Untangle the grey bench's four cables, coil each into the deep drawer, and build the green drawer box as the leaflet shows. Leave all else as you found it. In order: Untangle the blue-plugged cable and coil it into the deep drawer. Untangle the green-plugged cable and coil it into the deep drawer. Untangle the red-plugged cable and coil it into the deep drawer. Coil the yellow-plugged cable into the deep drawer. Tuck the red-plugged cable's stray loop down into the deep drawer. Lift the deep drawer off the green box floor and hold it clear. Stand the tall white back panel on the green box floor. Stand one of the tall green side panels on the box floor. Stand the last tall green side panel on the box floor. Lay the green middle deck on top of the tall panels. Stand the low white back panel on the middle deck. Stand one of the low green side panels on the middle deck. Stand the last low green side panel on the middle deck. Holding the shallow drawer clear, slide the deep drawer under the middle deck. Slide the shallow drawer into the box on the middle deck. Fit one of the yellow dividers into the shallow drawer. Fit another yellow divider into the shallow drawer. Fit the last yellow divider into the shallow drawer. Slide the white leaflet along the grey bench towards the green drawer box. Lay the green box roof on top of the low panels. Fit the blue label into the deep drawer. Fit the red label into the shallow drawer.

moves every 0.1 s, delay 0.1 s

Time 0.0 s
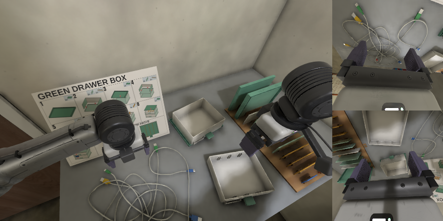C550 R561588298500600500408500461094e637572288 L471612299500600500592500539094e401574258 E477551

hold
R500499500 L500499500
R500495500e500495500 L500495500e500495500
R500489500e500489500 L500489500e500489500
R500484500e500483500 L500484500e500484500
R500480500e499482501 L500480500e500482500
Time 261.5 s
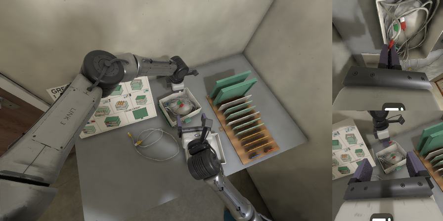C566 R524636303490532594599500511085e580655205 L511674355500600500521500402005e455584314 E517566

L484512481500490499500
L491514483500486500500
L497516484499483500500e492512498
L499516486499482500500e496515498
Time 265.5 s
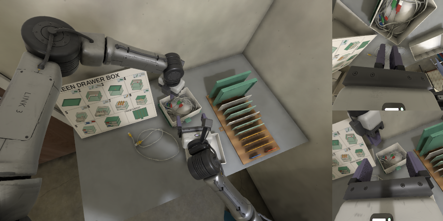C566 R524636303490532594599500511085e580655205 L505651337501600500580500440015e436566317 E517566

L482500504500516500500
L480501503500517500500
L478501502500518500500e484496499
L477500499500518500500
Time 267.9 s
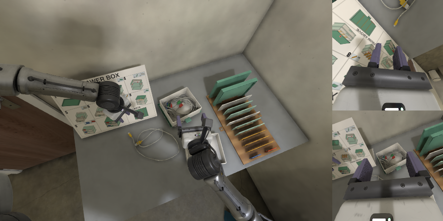C566 R524635303490532594599500511085e580655205 L452659311500600500442500418032e382572300 E517566

L498546482500516500500e507532500
L499548486500512500500e510531501
L500545491500508500500
L500535495
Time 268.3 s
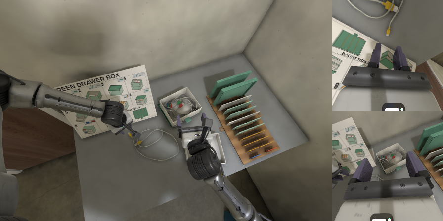C566 R524636303490532594599500511085e580655205 L451678304500600499425500434032e385584301 E517566

L499524498501501500500
L499513500
L500504500500500500500
hold
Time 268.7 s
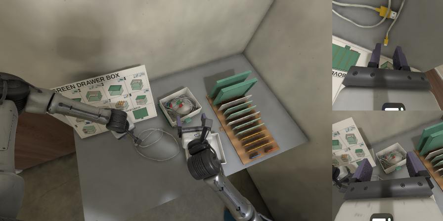C566 R524636303490532594599500511085e580655205 L451690302500600500423500436032e389591301 E517566

hold
hold
L501507500
L502516501500499500500
L503520500500498500500
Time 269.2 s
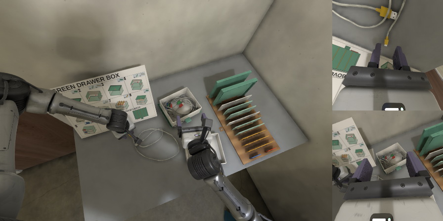C566 R524636303490532594599500511085e580655205 L451691302500600500423500436032e389592301 E517566

L503519501
L501516501
L500512500
L500507499
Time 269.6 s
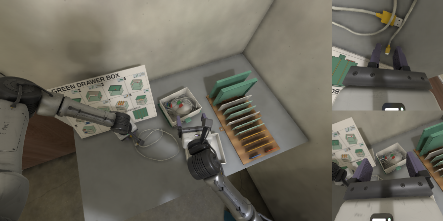C566 R524636303490532594599500511085e580655205 L452700303500600500424500435032e393597301 E517566

hold
hold
L500499500500500500468
hold
hold
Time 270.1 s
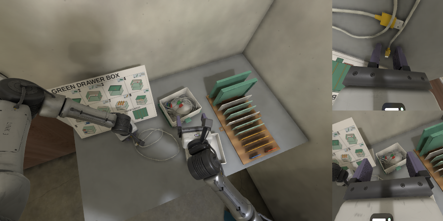C566 R524636303490532594599500511085e580655205 L452701303500600500424500435032e393599301 E517566

hold
hold
hold
hold
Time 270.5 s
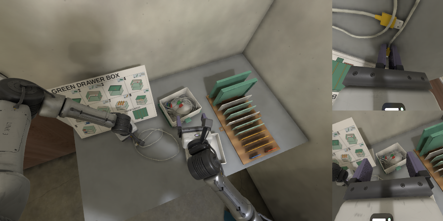C566 R524636303490532594599500511085e580655205 L452701303500600500424500435010e393598301 E517566

hold
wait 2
L500488500
L500474500e491484501
L502461501501501499500e488475502
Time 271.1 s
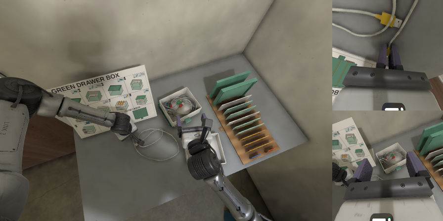C566 R524636303490532594599500511085e580655205 L452698302500600500424500435010e392597301 E517566

L504453501501502499500
L509449501501505499500
L513448500501508498500
L517449500501510497500
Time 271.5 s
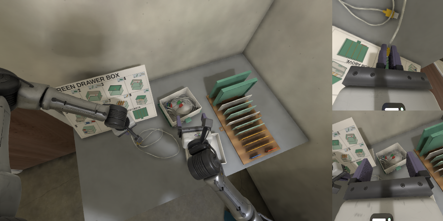C566 R524635303490532594599500511085e580655205 L455676303502600502421503439010e387586302 E517566

L519450501502511497500
L519450501502511497500e501472504
L519449501502511497500e501470504
L519449501503512496500e502473503
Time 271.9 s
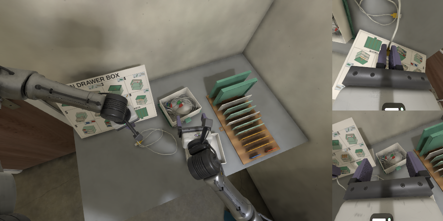C566 R524635303490532594599500511085e580655205 L463654303507600504412508453010e386574303 E517566

L519449501503511496500e502474501
L518449502503510496500e501475500
L518449503504511495500e502474499
L518449504506511494500
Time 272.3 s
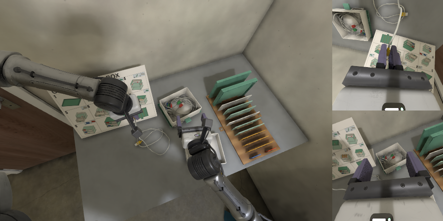C566 R524636303490532594599500511085e580655205 L471632304514599508406516469010e387563303 E517566

L518449505507510493500
L517449506507509492500
L516448507508509491500
L516448508509509490500e496481492
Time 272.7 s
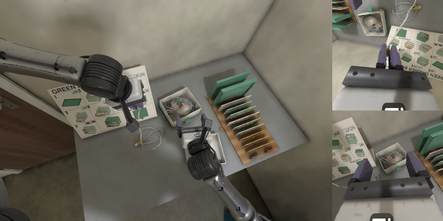C566 R524636303490532594599500511085e580655205 L479609306527595515405529486010e386553302 E517566

L516448509509508490500e496481492
L516448509509508490500e497484493
L516447509510509490500e497484493
L516447508510509489500
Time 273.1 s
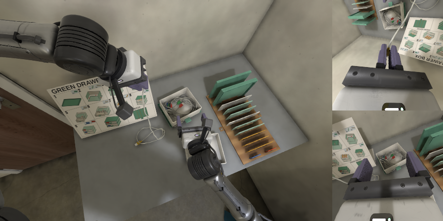C566 R524636303490532594599500511085e580655205 L486586310543587524410543503010e384545298 E517566

L516447508510508489500
L516448508510508490500
L516447509510508490500e503487497
L515447509511507490500e504486497
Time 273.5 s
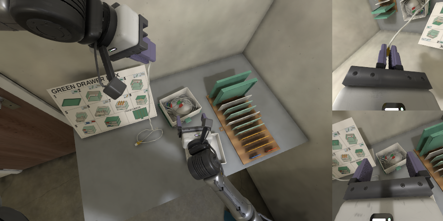C566 R524636303490532594599500511085e580655205 L493562313559575529419555522010e384539296 E517566

L515447509511506490500e505487498
L515447510511506490500e507489500
L515447511512506491500e509489501
L514446511513505491500e510489501
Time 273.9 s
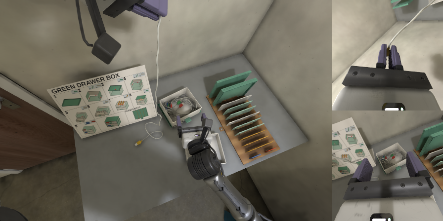C566 R524636303490532594599500511085e580655205 L499539318572560534431561539010e387533296 E517566

L514447511513504490500e511489501
L514447511513504490500e512488501
L514446511513504491500e514488502
L514446511513503491500e516489503
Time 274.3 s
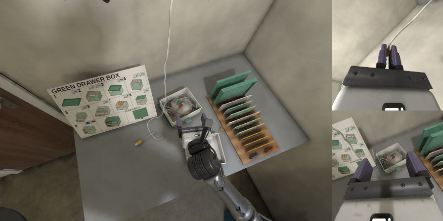C566 R524636303490532594599500511085e580655205 L505515322582543539442560555010e392528296 E517566

L514447511513503490500e517489503
L513447511513503491500e518489502
L512446511513503491500e520489502
L512446510513503491500e522488502
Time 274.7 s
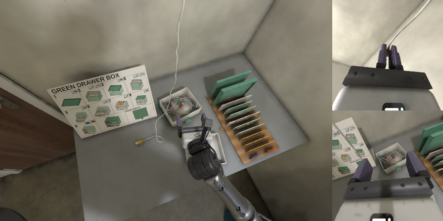C566 R524636303490532594599500511085e580655205 L511491327588523541453554569010e400523297 E517566

L512446510513502491500e523487502
L510446511512501492500e525487501
L509446511512500492500e527487500
L509446511512500492500e529486499
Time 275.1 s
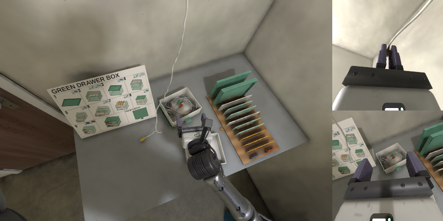C566 R524636303490532594599500511085e580655205 L516468332591505541461545580010e410517298 E517566

L508446510512499492500e531485497
L506447510512497491500e530485494
L504449509511495489500e527485493
L501453507511494487500e521486492
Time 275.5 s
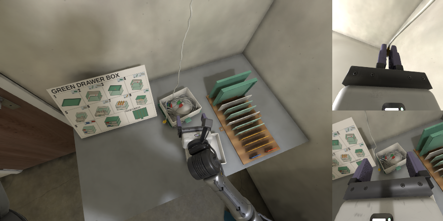C566 R524636303490532594599500511085e580655205 L519444336589486543464535587010e424511297 E517566

L499458506510493486500
L497462505509492486500
L496463504509491486500
L496464505509491486500
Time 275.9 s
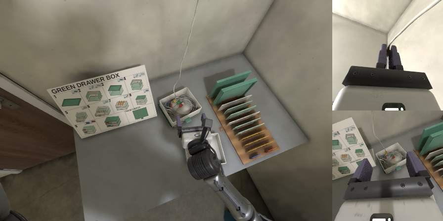C566 R524636303490532594599500511085e580655205 L519426339579462548461529587010e432505293 E517566

L497464504509492485500
L497465503509493486500
L496467503508493488500
L497474503506494490500
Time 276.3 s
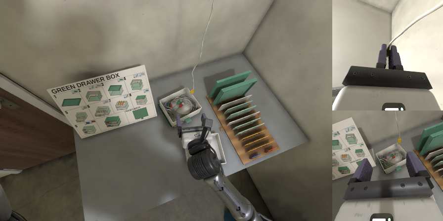C566 R524636303490532594599500511085e580655205 L517410340563441549457526586010e442501289 E517566

L498483503504496493500
L499491502502498496500
hold
hold
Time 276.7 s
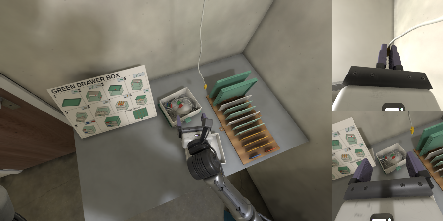C566 R524636303490532594599500511085e580655205 L516404341556433549455525586010e451498285 E517566

hold
hold
hold
hold
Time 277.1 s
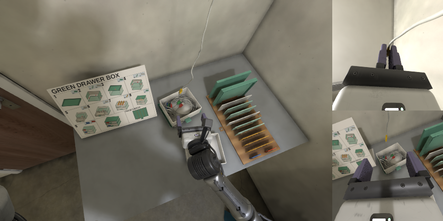C566 R524636303490532594599500511085e580655205 L516404341555433549455525586010e451498285 E517566

hold
hold
hold
hold
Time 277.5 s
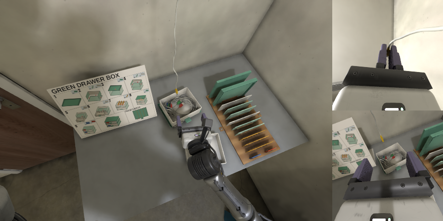C566 R524636303490532594599500511085e580655205 L516404341555433549455525585010e451498285 E517566

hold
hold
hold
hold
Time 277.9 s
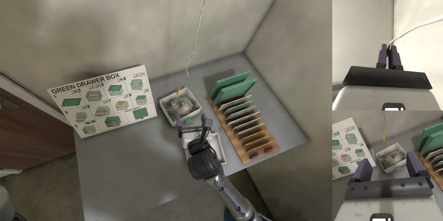C566 R524636303490532594599500511085e580655205 L516404341555433549455525585010e451498285 E517566

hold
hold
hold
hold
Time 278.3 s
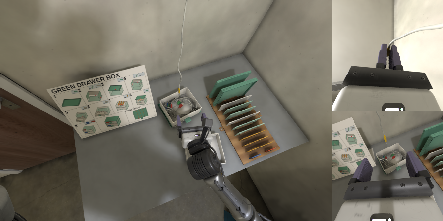C566 R524636303490532594599500511085e580655205 L516404341555433549455525585010e451498285 E517566

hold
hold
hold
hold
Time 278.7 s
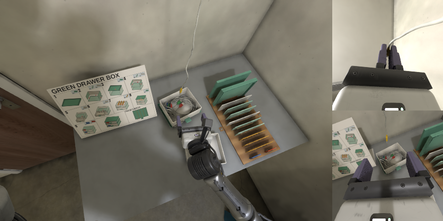C566 R524636303490532594599500511085e580655205 L516404341555433549455525585010e451498285 E517566

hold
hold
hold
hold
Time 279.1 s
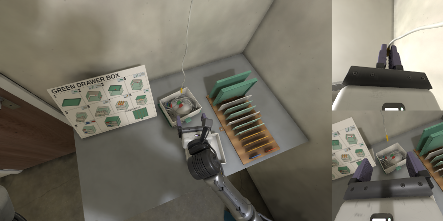C566 R524636303490532594599500511085e580655205 L516404341555433549455525585010e451498285 E517566

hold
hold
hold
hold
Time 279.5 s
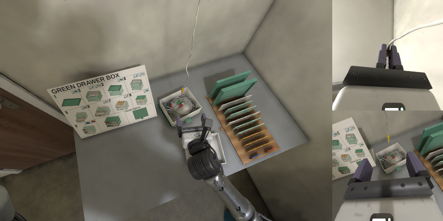C566 R524636303490532594599500511085e580655205 L516404341555433549455525585010e451498285 E517566

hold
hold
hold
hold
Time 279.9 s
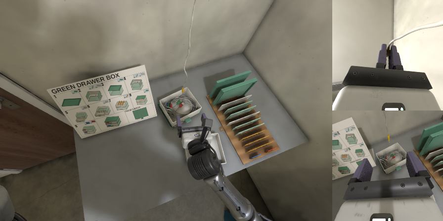C566 R524636303490532594599500511085e580655205 L516404341555433549455525585010e451498285 E517566

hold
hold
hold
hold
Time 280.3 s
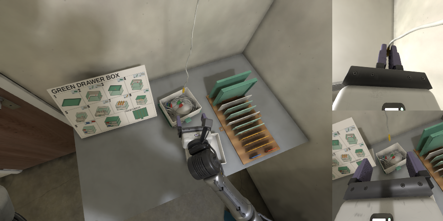C566 R524636303490532594599500511085e580655205 L516404341555433549455525585010e451498285 E517566

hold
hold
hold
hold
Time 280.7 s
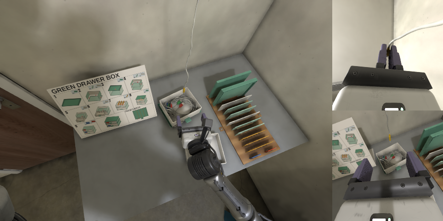C566 R524636303490532594599500511085e580655205 L516404341555433549455525585010e451498285 E517566

R499501511
R499501523
R498501535
R498502540
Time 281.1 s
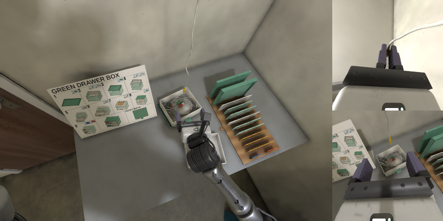C566 R523636310490532594599500511085e579654209 L516404341555433549455525585010e451498285 E517566

R498502542e491493531
R498502540e491493528
R498501531e493493523
R499500522e495495516
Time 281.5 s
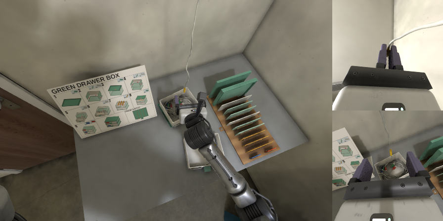C566 R522637327490532594599500511085e575651222 L516404341555433549455525585010e451499285 E517566

R500501511
hold
hold
hold
hold
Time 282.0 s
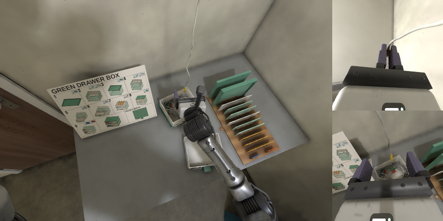C566 R522637331490532594599500511085e574650227 L516404341555433549455525585010e451498285 E517566

R500500512500500500485
R500500525500500500460
R499499536500500500460
R497500538500500500460
